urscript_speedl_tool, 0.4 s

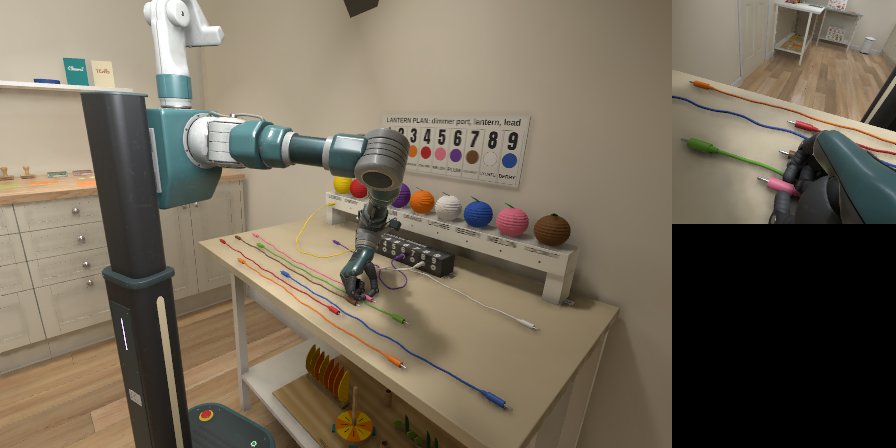R 89 445 802, 28 89 -35, -78 0 -63, 1, tips 18 35 107, 19 60 106, 6 43 74, -10 40 66, -21 39 60. Base. Camera 442, 1 29 96, 100 -2 0

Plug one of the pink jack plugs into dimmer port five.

speedl(in_tool([0.000, 0.000, 0.000, 0.00, 0.00, 0.00]), a=5)
rq_move(255)
set_thumb([0.002, 0.020, -0.011])
set_index([0.005, -0.020, -0.011])
set_middle([0.001, -0.001, -0.006])
set_ring([0.000, 0.000, -0.007])
set_little([0.001, 0.000, -0.006])
set_base([0.000, 0.000, 0.000])
